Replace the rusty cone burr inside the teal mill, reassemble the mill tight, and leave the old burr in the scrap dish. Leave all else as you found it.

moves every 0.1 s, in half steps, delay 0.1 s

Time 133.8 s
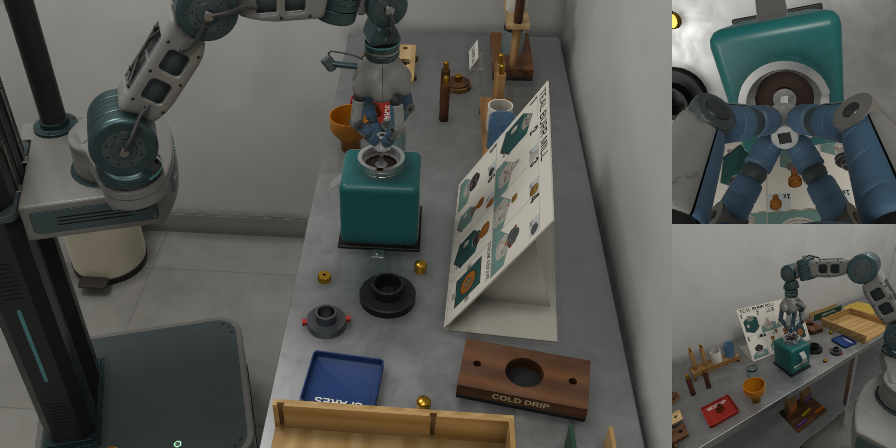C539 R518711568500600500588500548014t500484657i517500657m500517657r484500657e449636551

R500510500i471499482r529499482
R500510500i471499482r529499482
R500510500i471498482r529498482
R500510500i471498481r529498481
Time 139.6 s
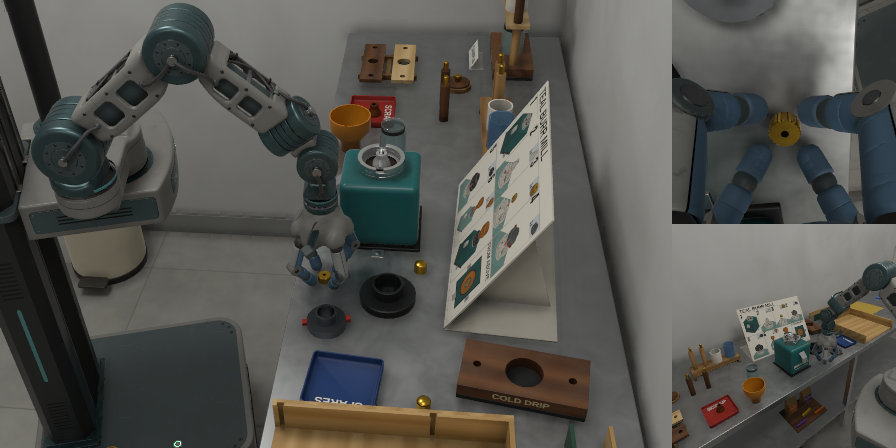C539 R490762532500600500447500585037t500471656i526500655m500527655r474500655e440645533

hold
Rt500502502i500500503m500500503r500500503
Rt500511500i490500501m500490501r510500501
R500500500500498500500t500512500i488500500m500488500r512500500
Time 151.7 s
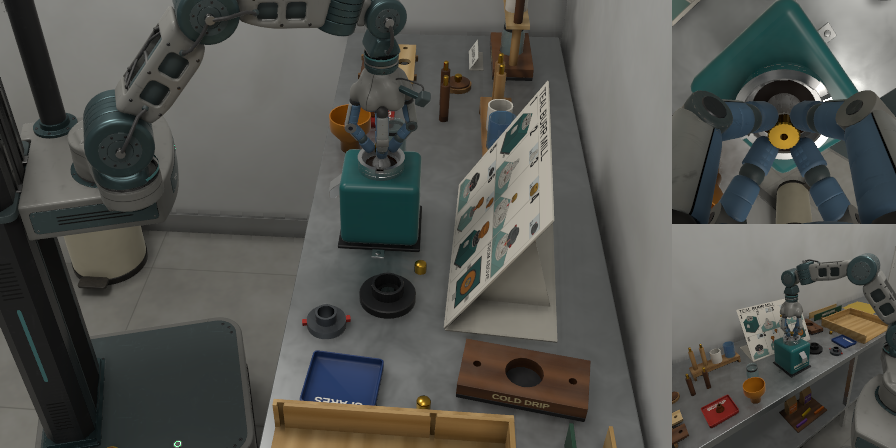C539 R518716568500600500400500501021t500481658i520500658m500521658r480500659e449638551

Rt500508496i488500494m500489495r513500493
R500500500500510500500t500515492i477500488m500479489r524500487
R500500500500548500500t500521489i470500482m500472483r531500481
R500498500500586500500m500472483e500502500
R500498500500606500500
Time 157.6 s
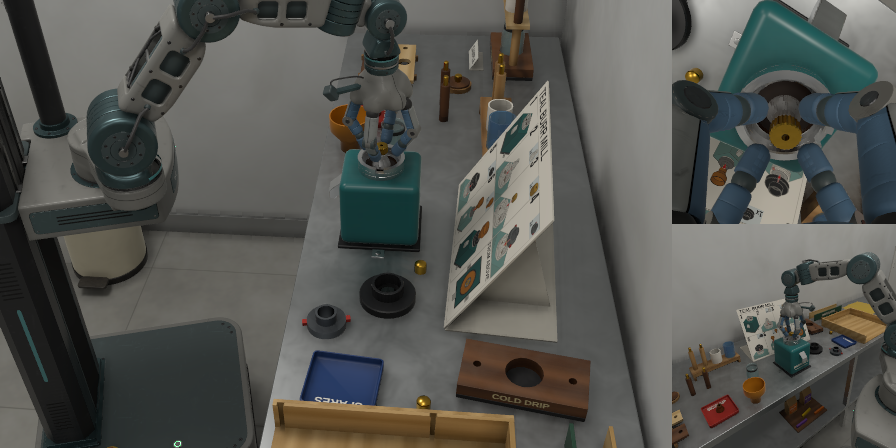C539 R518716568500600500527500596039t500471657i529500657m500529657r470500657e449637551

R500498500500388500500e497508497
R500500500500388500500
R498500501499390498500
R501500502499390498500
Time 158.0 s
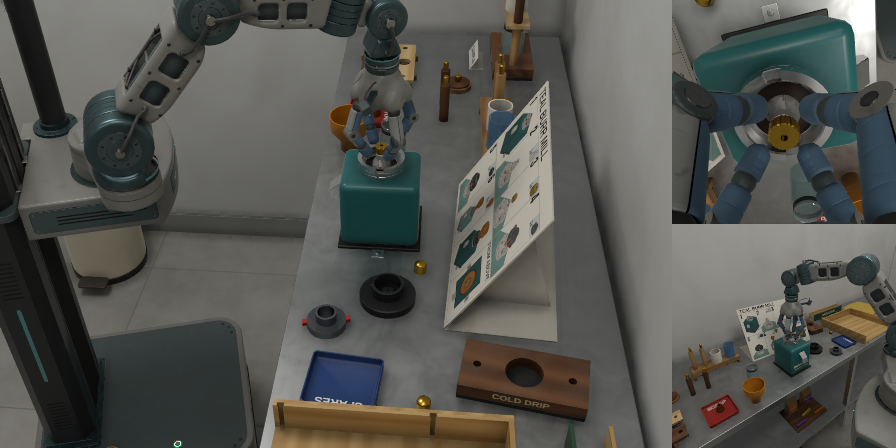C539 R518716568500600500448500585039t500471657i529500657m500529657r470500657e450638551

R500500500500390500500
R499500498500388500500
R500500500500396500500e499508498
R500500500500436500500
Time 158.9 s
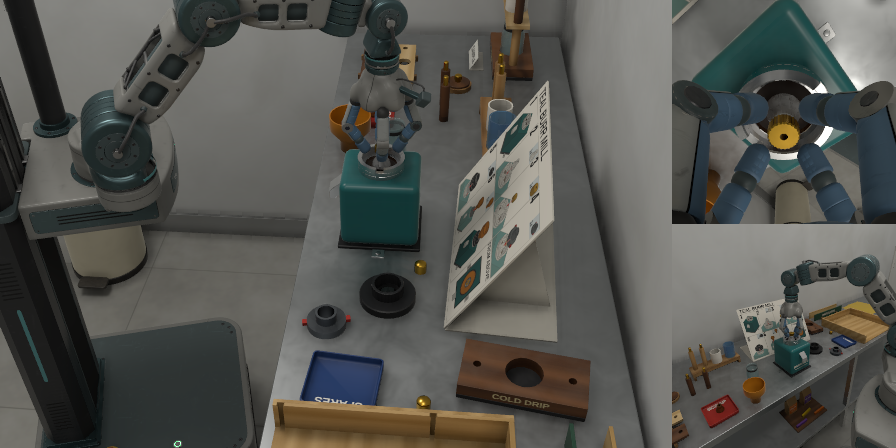C539 R518716568500600500400500500039t500471657i529500657m500529657r470500657e449639550

Rt500512500i488500500m500488500r512500500
Rt500503499i495500498m500496498r504500498
R500500500500502500500t500507495i487500493m500487493r513500493
R500500500500510500500t500514491i477500486m500477486r523500486
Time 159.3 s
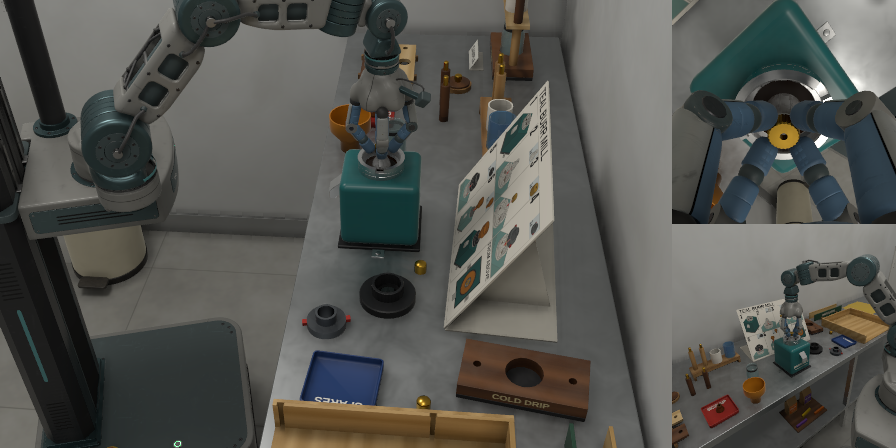C539 R518716568500600500400500501022t500480658i520500658m500521658r479500658e449639551

R500498500500546500500t500518490i472500483m500472483r528500483
R500498500499586498500i473500484m500473484r527500484
R500496500499606498500i474500484
R500496500500612500500
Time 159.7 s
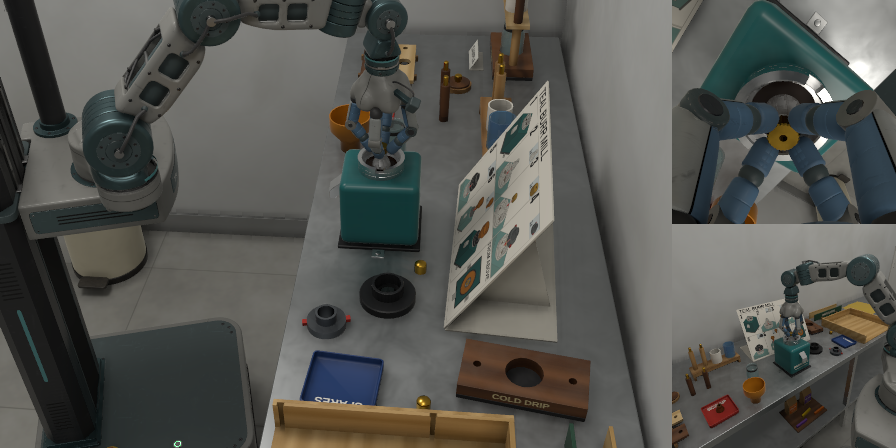C539 R518717568500600500406500534019t500481656i518500656m500519656r480500656e449638551

R500498500500612500500e503502501
R500496500500612500500
R500496500500612500500
R502498499500610500500
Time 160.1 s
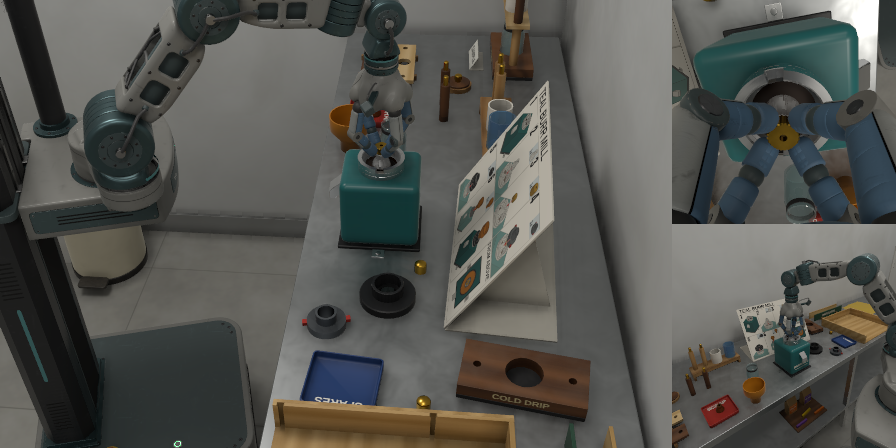C539 R518717568500600500461500592019t500481656i518500656m500519656r480500656e449638551

R502496499500610500500
R502496499500612500500e502504499
R502498499500612500500
R500496500500612500500
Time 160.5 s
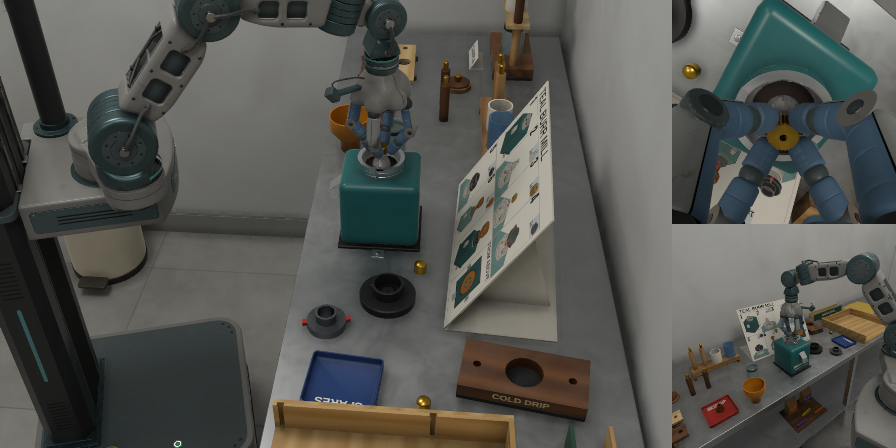C539 R518717569500600500541500591019t500481656i518500656m500519656r481500656e449637551

R502496499500612500500
R501496497500610500500
R499498498500610500500
R499498498500612500500e502504499
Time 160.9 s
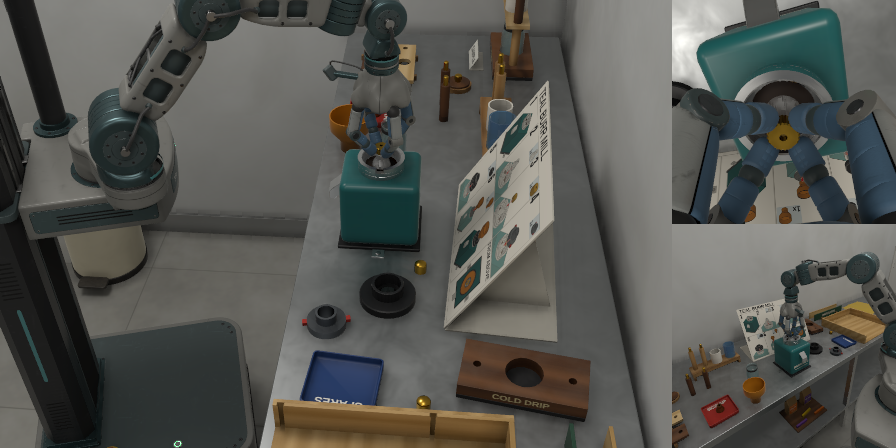C539 R518717569500600500595500532019t500481656i518500656m500519656r481500656e450636551

R499496498500612500500
R499496498500610500500
R499498498500610500500
R499496498500612500500
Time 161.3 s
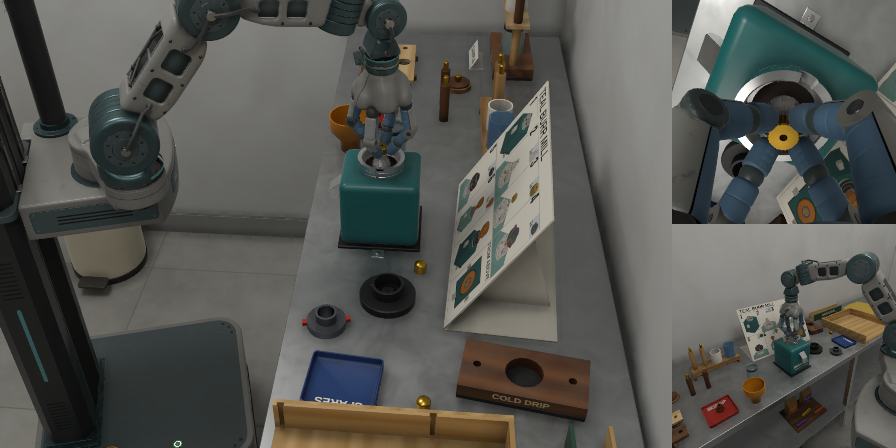C539 R518717569500600500588500452019t500481656i518500656m500519656r481500656e450636551

R499496498500612500500
R499498498500612500500e497498499
R499496498500610500500t500516492
R499496498500610500500
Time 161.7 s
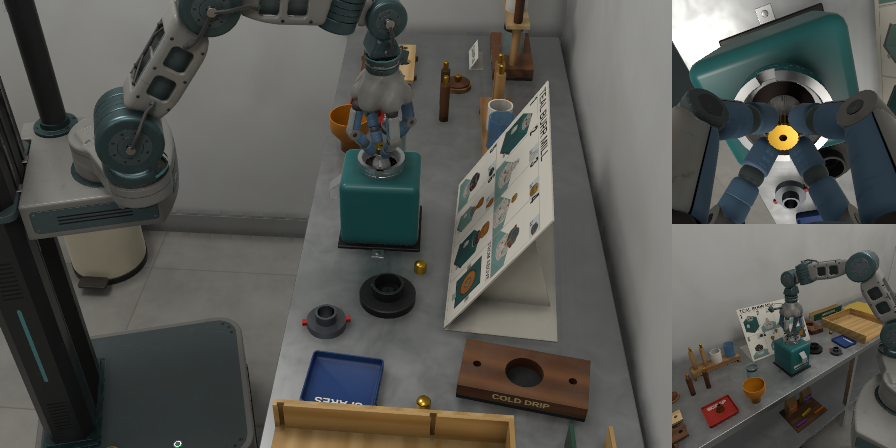C539 R518717569500600500524500403019t500481656i518500656m500519656r481500656e450635552

R498498501500612500500
R498496501500612500500e497500499
R500496500500610500500
R500498500500602500500
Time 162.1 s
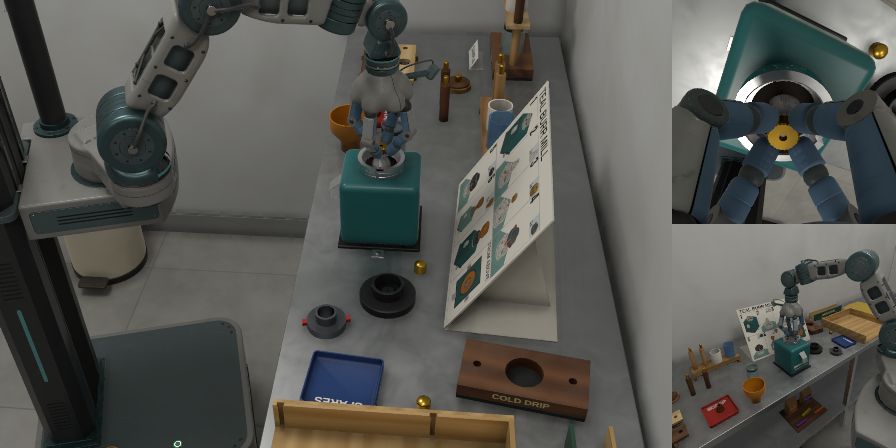C539 R518717568500600500445500417019t500481656i518500656m500519656r481500656e450635552

R500498500500566500500
hold
hold
hold
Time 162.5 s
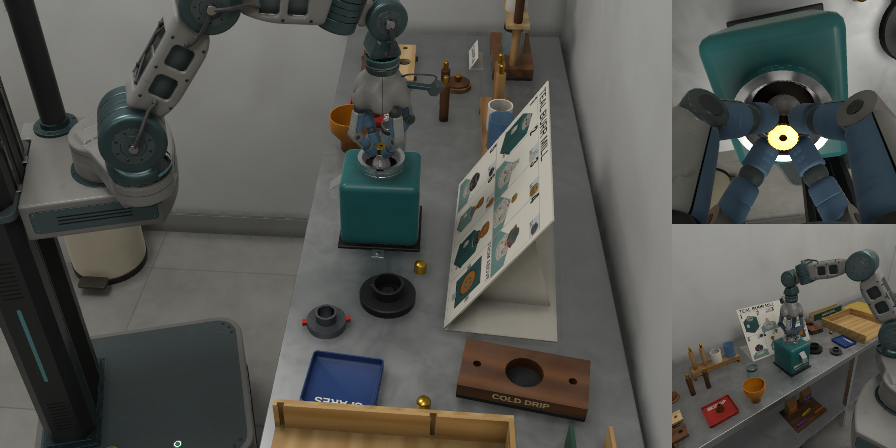C539 R518717568500600500412500453019t500481656i518500656m500519656r480500656e450634552

hold
R500496500
hold
R500494500
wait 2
Rt500508496i486500493m500486493r514500493
Rt500499500i501500500m500499500r501500500
Rt500498500i502500500m500502500r498500500
R500496500500492500500t500496500i504500500m500504500r496500500
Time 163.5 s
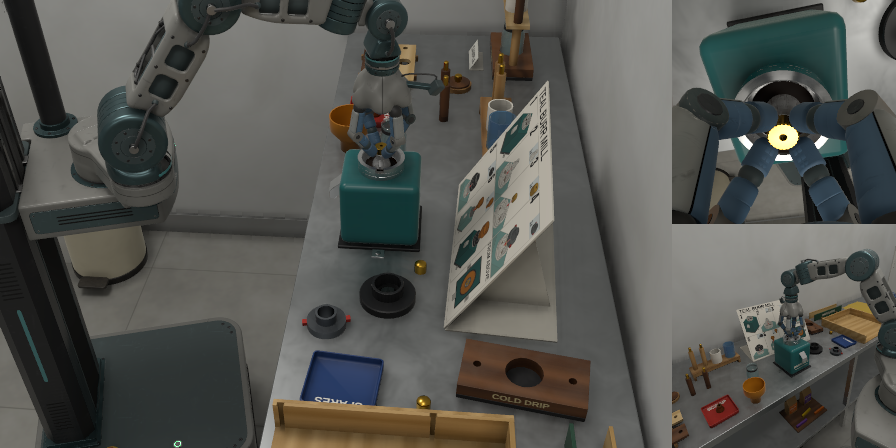C539 R518717568500600500412500452022t500480656i520500657m500520657r479500657e450634552

R498498501500454500500t500493500i507500499m500507499r494500499
R498502501500412500500t500494501i508500500m500507500r493500500
R500502500500392500500t500496501i506500501r495500501
R500502500500390500500t500498501e498508496
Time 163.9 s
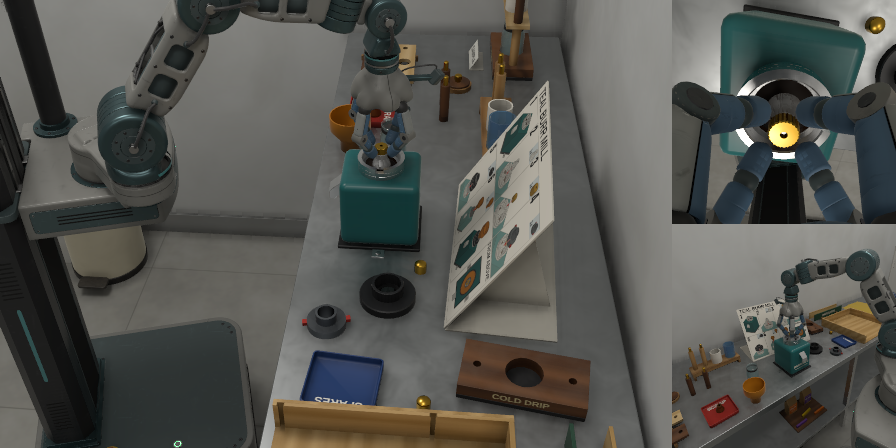C539 R518716568500600500440500420035t500473657i527500656m500527657r473500657e450634552

R500500500500390500500
R499498498500390500500
R500500500500388500500t500499500
R500500500500388500500
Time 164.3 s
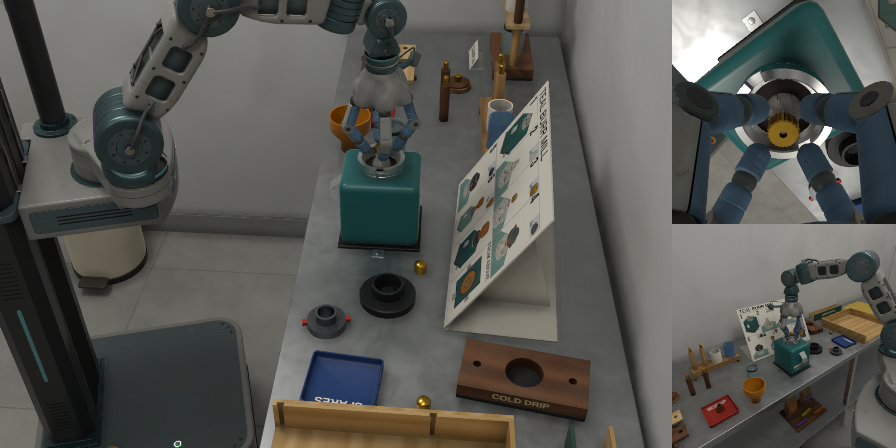C539 R518716568500600500518500402038t500472657i529500657m500528657r471500658e450635552

R500500500500390500500e499506498
R500500500500390500500
R500500500500390500500
R500500500500388500500
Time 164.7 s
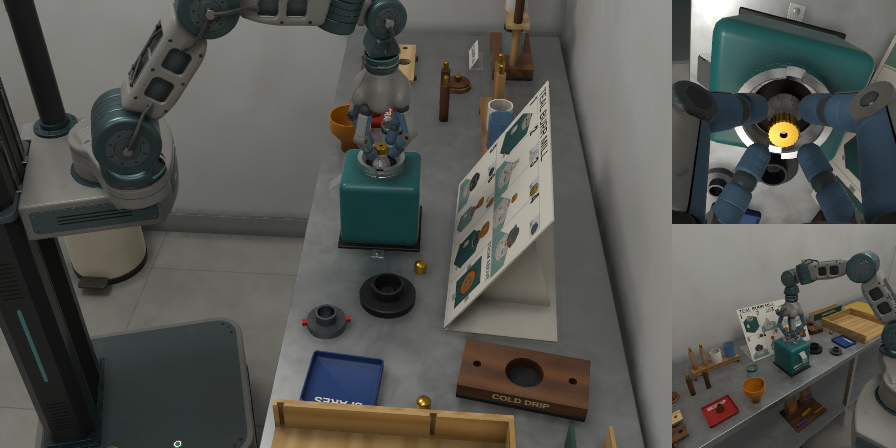C539 R518716568500600500585500447038t500471657i529500657m500528657r471500658e450636551

R500500500500388500500e501508497
R500500500500390500500
R500500500500390500500
R501500502500388500500
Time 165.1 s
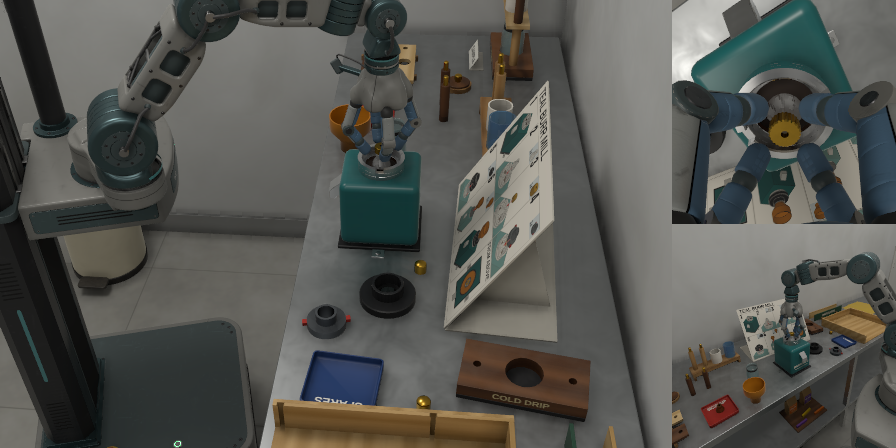C539 R518716568500600500597500526038t500471657i529500657m500528657r471500658e449637551

R501500502500388500500
R498500501500390500500
R498500501500390500500e497504499
R500500500499390498500
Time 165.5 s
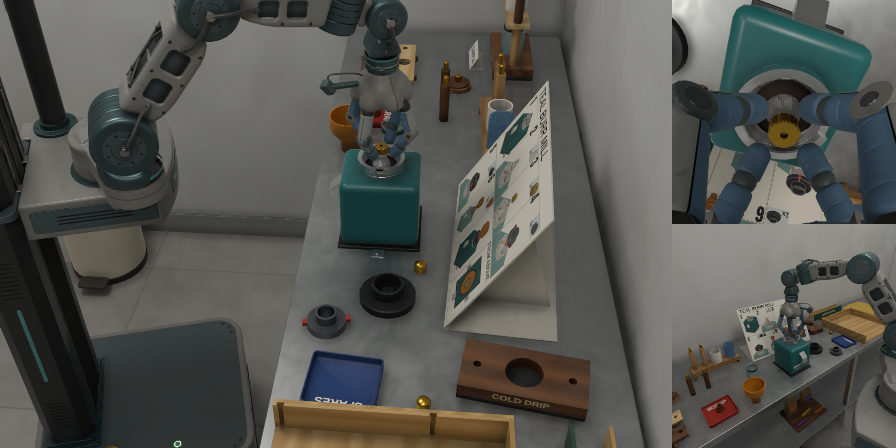C539 R518716569500600501546500589038t500471657i529500657m500528657r471500658e450636551

R499500498499390498500
R500498500500388500500
R500498500498388501500e498506501
R500500500500390500500
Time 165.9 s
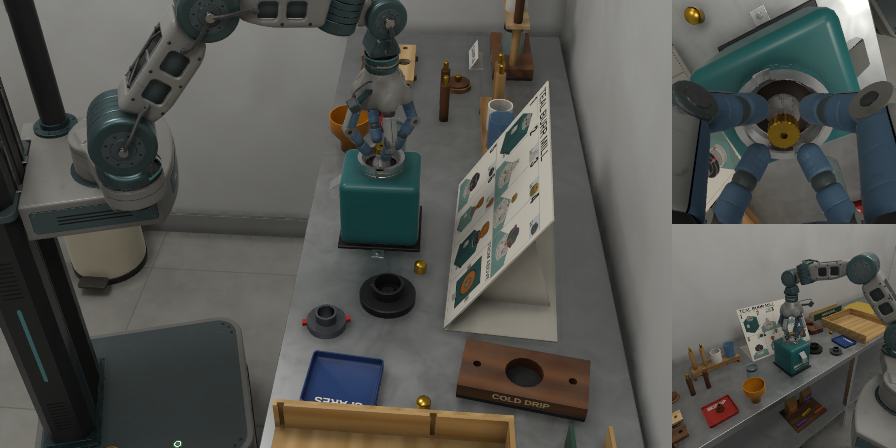C539 R518716569500600500466500594038t500471657i529500657m500528657r471500658e449637551

R500500500500390500500
R502500499499390498500
R501500502499388498500
R498500501500396500500e497504499
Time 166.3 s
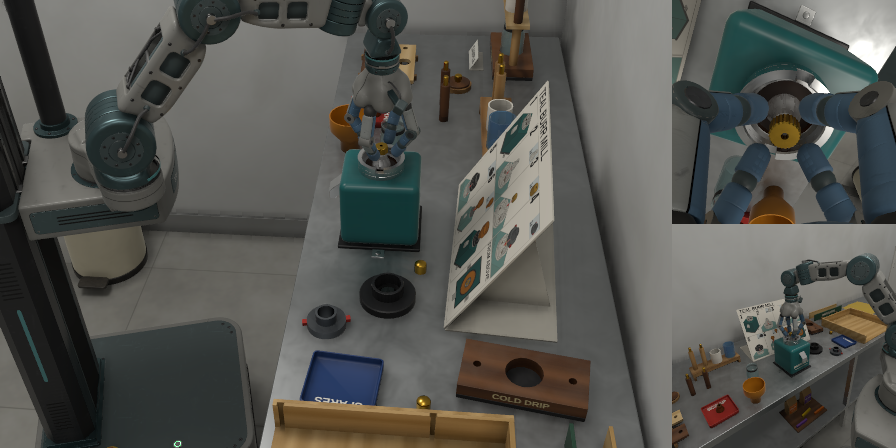C539 R518716568500600500408500539038t500471657i529500657m500528657r471500658e449638551

R500500500500436500500
R500500500500476500500
R500500500
hold
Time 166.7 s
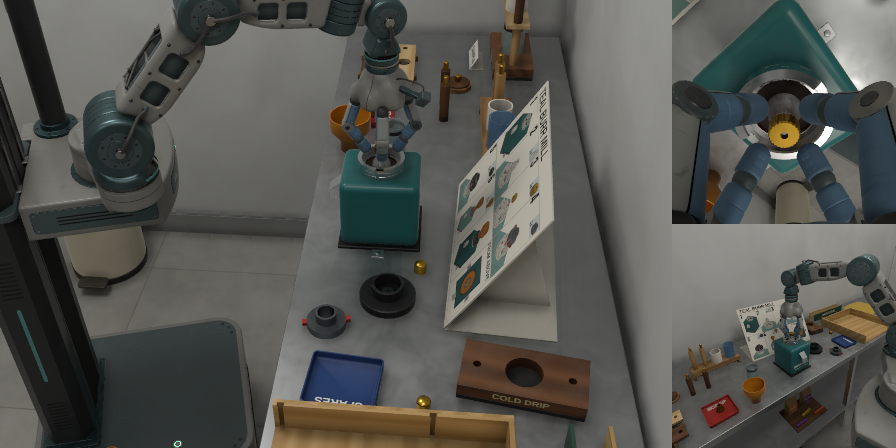C539 R518716569500600500400500500038t500471657i529500657m500528657r471500658e449638551

hold
hold
hold
R500502500
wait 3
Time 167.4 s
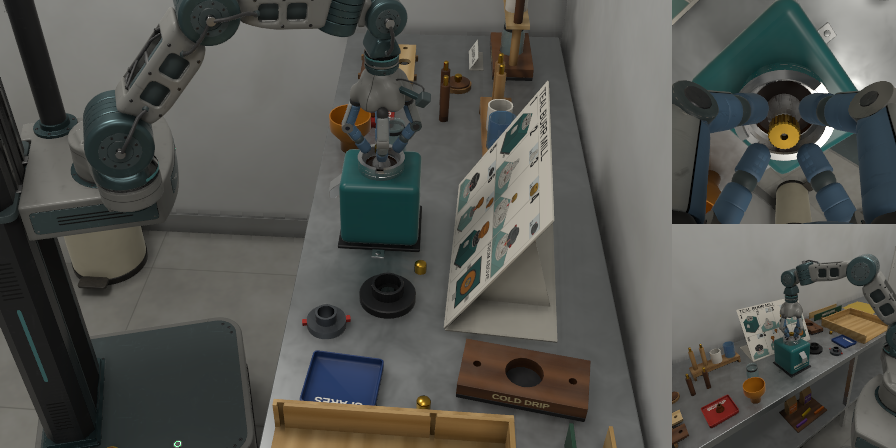C539 R518717569500600500400500501038t500471657i529500657m500528657r471500658e449638551

Rt500511500i488500500m500489500r512500500
R499500498500502500500
Rt500511500i489500500m500489500r511500500
Rt500505498i492500496m500493497r509500496
R500500500t500509494i485500491m500486492r517500490
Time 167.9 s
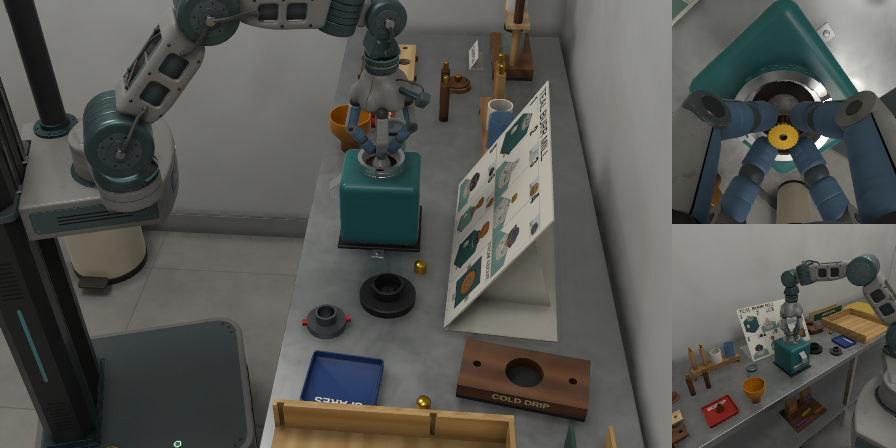C539 R518717568500600500400500501020t500480658i519500658m500520658r480500659e449638551

R500500500500508500500t500512493i481500489m500481489r521500488
R500498500500546500500i481500489
R500498500500588500500r520500489
R500498500500608500500t500512494i480500489m500480489r522500488e500498500
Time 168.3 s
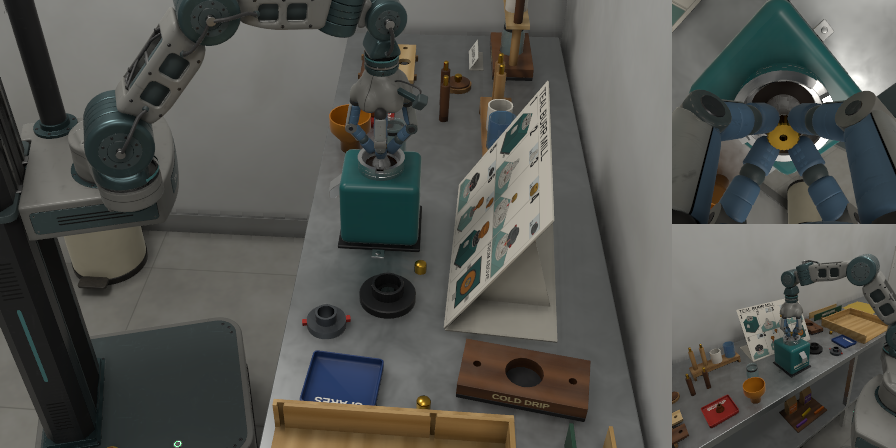C539 R518717568500600500401500515018t500482656i518500657m500518656r481500657e449638551

R500498500500610500500t500514493i477500487m500478487r525500486
R500498500500610500500t500516491i475500484m500475484r527500483
R500498500500612500500t500517491i474500484m500474484r528500483e502504499
R500496500500612500500r528500482
